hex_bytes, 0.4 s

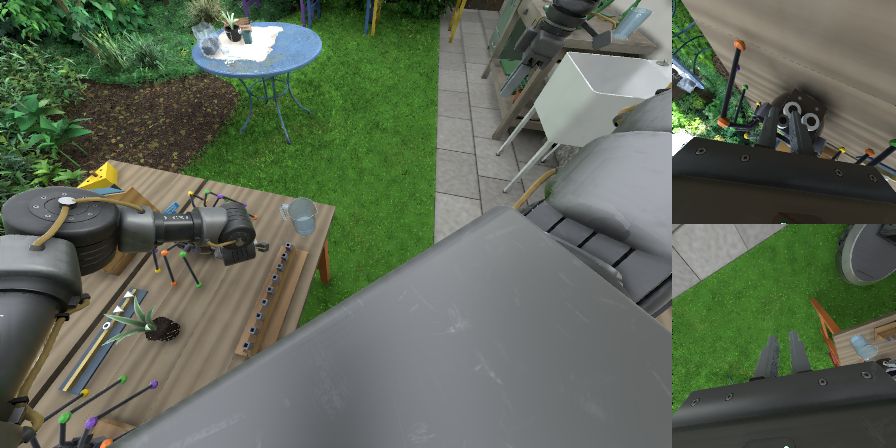R 429 291 587, -12 99 6, -45 0 -89, 16. L -348 629 360, -51 66 55, -41 38 -83, 17. Base. Camera 717, 0 84 54, 100 0 0

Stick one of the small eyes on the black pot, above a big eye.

800800800800800800DA57EA7FD837800800800EA9800800800
